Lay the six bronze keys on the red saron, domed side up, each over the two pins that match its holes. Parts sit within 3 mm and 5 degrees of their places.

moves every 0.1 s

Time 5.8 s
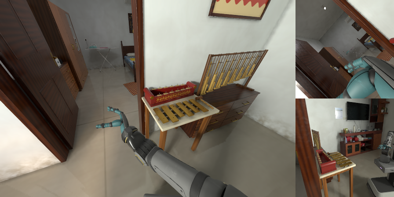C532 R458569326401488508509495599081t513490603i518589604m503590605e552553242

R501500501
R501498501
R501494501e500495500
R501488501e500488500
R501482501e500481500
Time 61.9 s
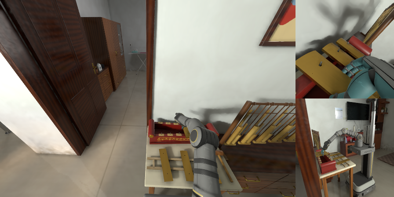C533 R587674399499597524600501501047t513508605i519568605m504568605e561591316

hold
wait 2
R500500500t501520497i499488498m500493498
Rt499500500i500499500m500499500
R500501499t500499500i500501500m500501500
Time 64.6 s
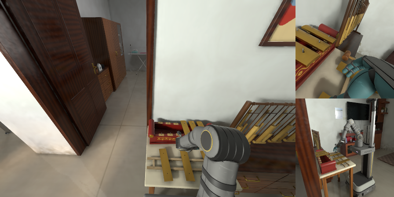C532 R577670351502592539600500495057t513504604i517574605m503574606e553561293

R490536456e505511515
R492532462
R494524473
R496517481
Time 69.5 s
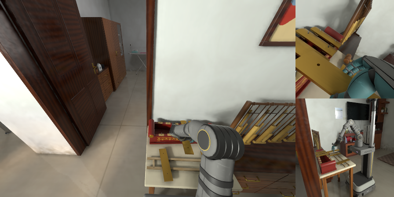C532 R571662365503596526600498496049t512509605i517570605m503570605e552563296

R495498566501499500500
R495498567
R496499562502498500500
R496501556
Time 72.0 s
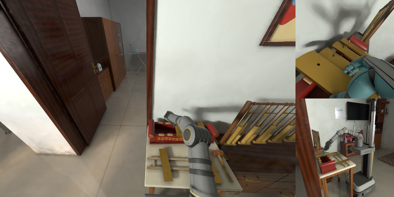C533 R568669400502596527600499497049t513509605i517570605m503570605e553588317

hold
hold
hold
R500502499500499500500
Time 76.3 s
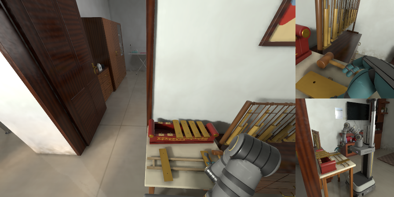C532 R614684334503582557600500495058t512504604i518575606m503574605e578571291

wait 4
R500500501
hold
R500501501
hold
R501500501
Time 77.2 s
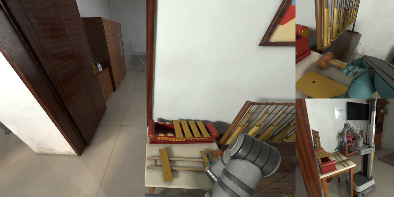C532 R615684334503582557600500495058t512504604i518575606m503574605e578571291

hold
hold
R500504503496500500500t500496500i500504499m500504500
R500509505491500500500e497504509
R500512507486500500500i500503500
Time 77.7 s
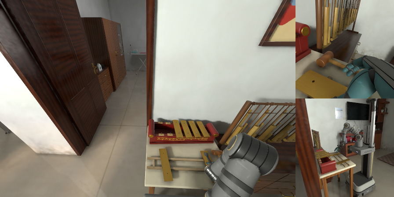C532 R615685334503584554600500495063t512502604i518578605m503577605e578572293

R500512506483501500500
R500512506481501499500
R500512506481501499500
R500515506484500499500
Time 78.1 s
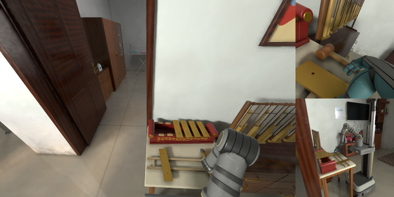C532 R615690336504593536600497494065t512501604i518579605m503578605e572573299

R500518504489500500500
R500518502494500500500
R500515501
R500509500
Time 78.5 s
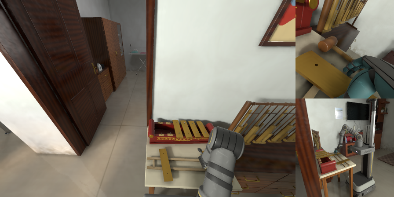C532 R615696336504596526600497494065t512501604i518579605m503578605e571578305

hold
R500501500
hold
hold
Rt500506500i500496500m500495500
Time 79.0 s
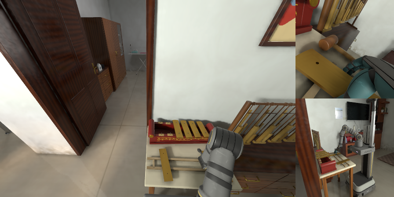C532 R615697336505596526600497494065t512501604i518578605m503578605e571579305

hold
Rt500506500i500496500m500495500
Rt500505500i500496500m500495500
Rt500501500i500495500m500495500
Rm500501500
Rt501514500i500493500m500496500
Rt502528496i500485499m500491499
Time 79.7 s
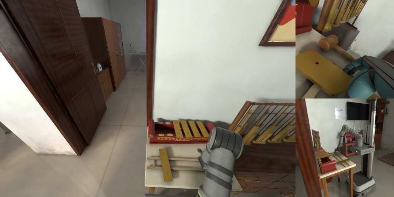C532 R615697336505596526600497494054t512506604i518572605m503573605e571579305

Rt503539490i500477496m500486497
Rt503537490
R501495501t503537489i499475495m500485497
R501487501
R501472501
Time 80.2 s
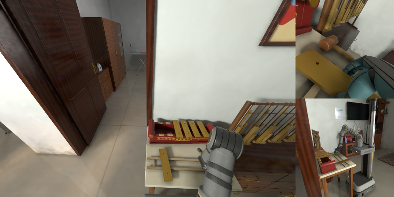C532 R615696336504597526600497495050t512509605i517572605m503572605e570578305

R500453500
R499435500
R497427501
R491429509
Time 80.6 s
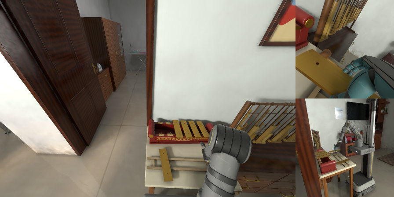C532 R614676337505596526600497494050t512509605i517571605m503572605e562566296

R481438520
R468453532
R458471541
R452486547499499500500
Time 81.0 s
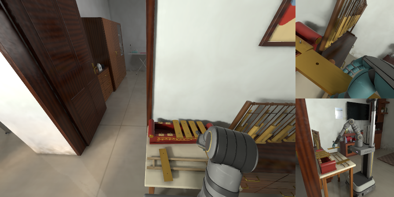C532 R604662347505596526600497494050t512509605i517571605m503572605e554558288

R450495550
R450498550500499500500
R450499549
R451498549
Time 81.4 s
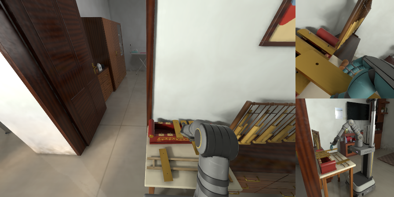C532 R587662364505597525600496495050t512509605i517571605m503572605e550562295

R451498549500499500500
R451497549
R451497549501498500500
R451497549
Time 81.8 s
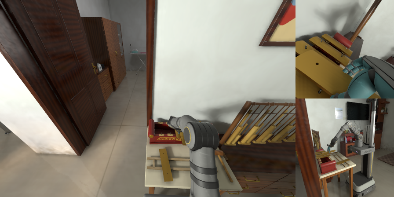C533 R570662381505597525600496496050t512509605i517571605m503572605e546569304

R451497549
R453498546
R458500542
R467502532
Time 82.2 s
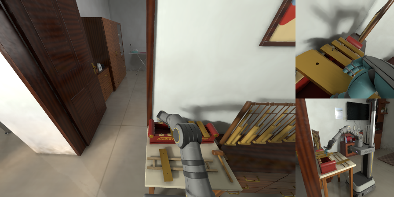C533 R554663396505597525600496497050t512509605i517571605m503572605e541581313

R479504522
R489503512
hold
hold
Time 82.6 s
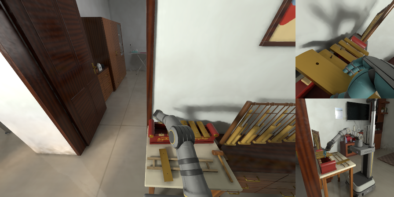C533 R550665401504597526600496497050t512509605i517571605m503572605e538589317

hold
R501496499
hold
R501497499500500501500
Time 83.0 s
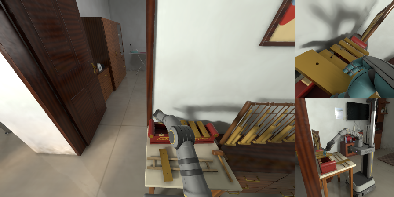C533 R550666401504596526600496497050t512509605i517571605m503572605e538589317

R501499499501500502500
R501501499
R501503499
R500504499
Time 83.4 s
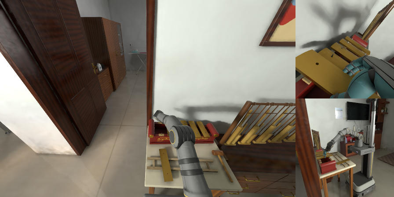C533 R550667401503596526600498497050t512509605i517571605m503572605e538589317

R500506499501500500500
R500505499
hold
hold
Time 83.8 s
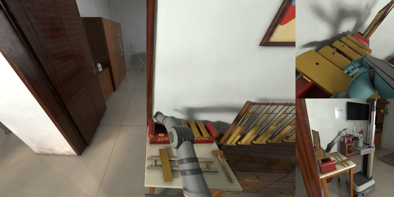C533 R550670401503596527600498497050t512509605i517571605m503572605e538590318

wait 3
R501496498
R501495498
hold
hold
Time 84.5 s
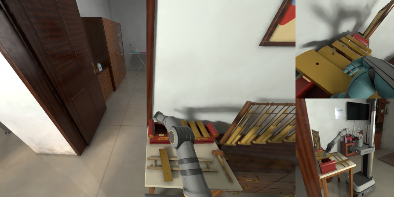C533 R550670401503596527600498497050t512509605i517571605m503572605e538590318

hold
R500502499
R499507499
R499509499
R500507499
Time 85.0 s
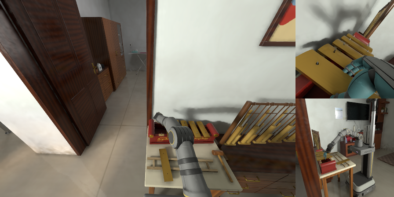C533 R550673401503596527600498497050t512509605i517571605m503572605e538592319

hold
hold
hold
hold
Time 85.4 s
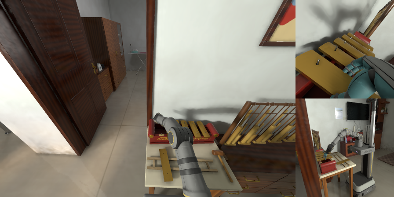C533 R550674401503596527600498497050t512509605i517571605m503572605e538593319

hold
R501497498
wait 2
R501497499
hold
Rt505538489i500476496m501486497
hold
R501500499t502520497i500488499m500493499
R501501500t499500500i499500500m499500500
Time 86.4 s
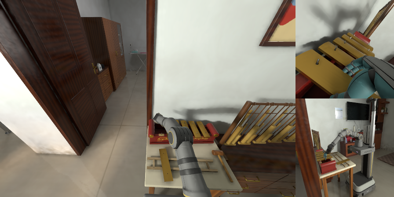C532 R550674401503596527600498497051t512508605i517572605m503572605e538593319

Rt500499500i500501500m500501500
Rt500499500i500502500m500502500
R501501499499500501500t500499500i500502500m500503500
Rt500498500i500502500m500504500
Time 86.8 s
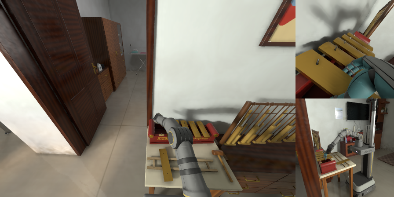C532 R550674401503596527600498497056t512505605i517574605m503573605e538593319

Rt500494499i500505500m500508500
Rt501496500i500503500m500509500
R501497498t501499500i500501500m500509500
R502490496i500497500m500509499
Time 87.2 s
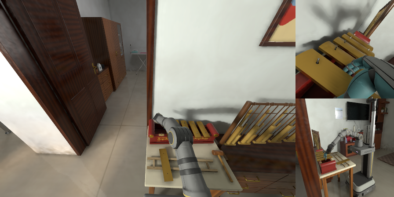C532 R550674401503596527600498497064t512502604i517577605m503578606e538593319

R502480489t500502500m500509499
R500468480501500500500
R496465468504499500500m500501500
R491472454507498500500t500501500m500494500
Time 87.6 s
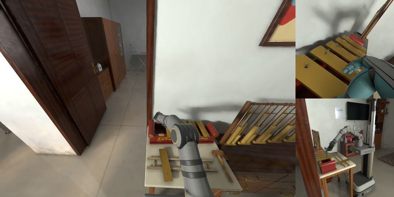C532 R549664393503596529600498497064t512503604i517575605m503584605e539582314

R487485443511496501500m500492500
R485496436513495501500m500493500
R485504434515495502500
R485510434516495502500
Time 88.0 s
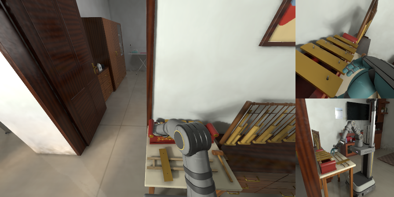C532 R544662373499589545600499503059t512503604i517575605m503576605e537566300

R485517437515495502500
R485524439512496501500
R485530443508497501500m500499500
R486535447
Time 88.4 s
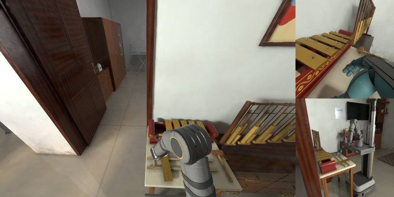C532 R540669355496583556600500507059t512503604i517575605m503575605e532562294

R488537453
R490536459
R492530467
R495521476
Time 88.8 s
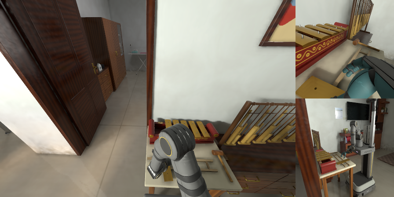C532 R535682339495582557600500508059t512503604i517575605m503575605e525568299

R497513485
hold
hold
hold
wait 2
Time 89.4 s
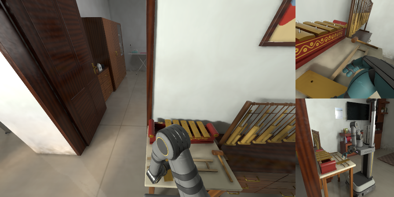C532 R535684336496582557600500508059t512503604i517575605m503575605e523570301

hold
R500500502
hold
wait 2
R500505503496500499500t500498500i501502500m500502500
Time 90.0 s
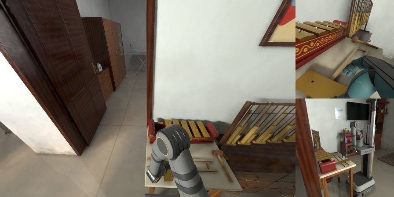C532 R535684337496582557600500508059t512503604i517575605m503575605e523570301

R500510505491500498500t500496500i501504500m500504500
R500512507486500498500
R501511506483500497500
R500511506481500497500
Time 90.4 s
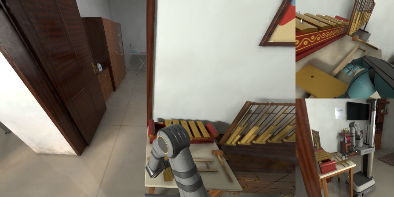C532 R535688338498589546600498508066t512500604i518578605m503579605e524572303

R500512505481500497500
R500515505484501497500
R501517504488501498500
R501518502493500499500
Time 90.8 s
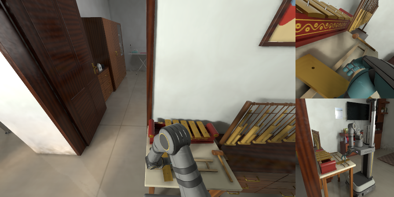C532 R535693339502596527600496508066t512500604i518579605m503579605e526575307

R501516501
R501510500499500500500
hold
hold
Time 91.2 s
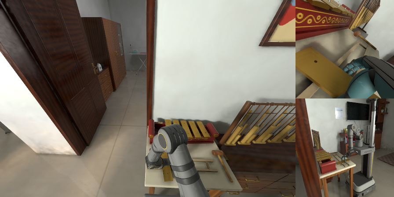C532 R535697339502597524600496508066t512500604i518579605m503579605e525579309

hold
Rt500503500i500497500m500497500
Rt500505500i500495500m500495500
R500500501t500505500i500495500m500495500
Rt500505500i500495500m500495500
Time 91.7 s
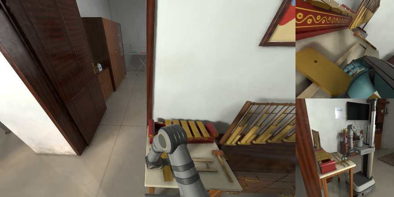C532 R535697339502597524600496508057t512504604i518574605m503574605e525579309

Rt500505500i500495500m500495500
Rt500501500i499500500m500500501
Rt501513500i499492500m500496500
Rt502528496i499482498m500491498
R501498501t503538491i500474496m500486497
R501492501t503536491
R501483500t503537490i500474495m500485497
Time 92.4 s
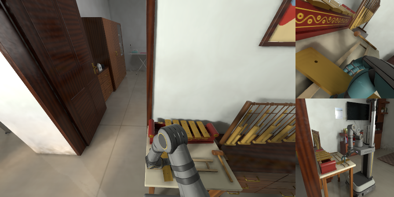C532 R535697339502597524600496508052t512508605i518572605m503573605e526579309

R501465500
R501449499
R500434500
R501430503
